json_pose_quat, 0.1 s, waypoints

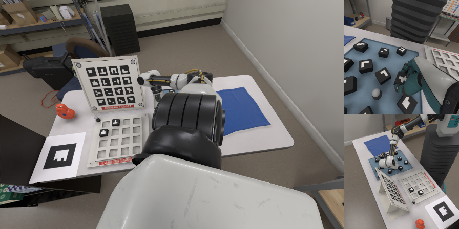R 146 -517 40, -39 -9 -91, -22 97 0, 21, tips 15 22 124, 15 71 125, 6 44 71, -10 40 63, -21 39 57. Base. Head -75 57. Camera 11 -74 724, 14 -52 -84, -97 -26 1
{"arm": {"position": [0.146, -0.517, 0.040], "rotation": [0.205, 0.110, -0.972, 0.023], "gripper": 0.021, "thumb": [0.015, 0.022, 0.124], "index": [0.015, 0.071, 0.125], "middle": [0.006, 0.044, 0.071], "ring": [-0.010, 0.040, 0.063], "little": [-0.021, 0.039, 0.057]}, "base": [0.000, 0.000, 0.000], "head": [-1.309, 0.995]}

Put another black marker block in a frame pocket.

{"arm": {"position": [0.150, -0.517, 0.091], "rotation": [0.205, 0.106, -0.973, 0.023], "gripper": 0.007, "thumb": [0.017, 0.040, 0.120], "index": [0.017, 0.053, 0.121], "middle": [0.006, 0.044, 0.067], "ring": [-0.010, 0.040, 0.059], "little": [-0.020, 0.039, 0.054]}, "head": [-1.293, 0.996]}
